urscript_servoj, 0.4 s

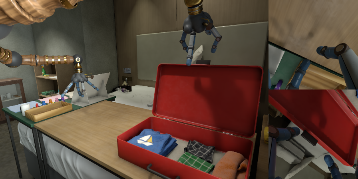R joints 61 101 -85 84 89 -71 -64, 856 -470 485, 46 0 -89, 0 100 0, 94, tips 0 -57 179, 146 0 157, 0 57 179, -146 0 157. L joints 57 74 -90 82 74 -88 102, 744 436 159, 0 0 -100, -23 -97 0, 31, tips 0 25 179, 146 0 158, 0 -25 179, -146 0 158. Torso joints 398. Base. Camera -14 -768 502, 74 63 -23, 64 -77 -4
servoj([1.0643, 1.7702, -1.4812, 1.4729, 1.5560, -1.2338, -1.1141]) # right
rq_move(132) # right
set_thumb([0.000, -0.057, 0.179]) # right
set_index([0.146, 0.000, 0.157]) # right
set_middle([0.000, 0.057, 0.179]) # right
set_ring([-0.146, 0.000, 0.157]) # right
servoj([0.9903, 1.2870, -1.5643, 1.4296, 1.2890, -1.5376, 1.7788]) # left
rq_move(215) # left
set_thumb([0.000, 0.025, 0.179]) # left
set_index([0.146, 0.000, 0.158]) # left
set_middle([0.000, -0.025, 0.179]) # left
set_ring([-0.146, 0.000, 0.158]) # left
set_torso([0.398])
set_base([0.000, 0.000, 0.0000])

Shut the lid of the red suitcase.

servoj([1.0172, 1.7498, -1.4808, 1.4001, 1.5376, -1.2198, -1.1660]) # right
rq_move(131) # right
servoj([0.9911, 1.2869, -1.5641, 1.4308, 1.2892, -1.5377, 1.7790]) # left
set_middle([0.000, -0.026, 0.179]) # left
set_ring([-0.145, 0.000, 0.158]) # left
set_base([0.000, 0.000, 0.0001])
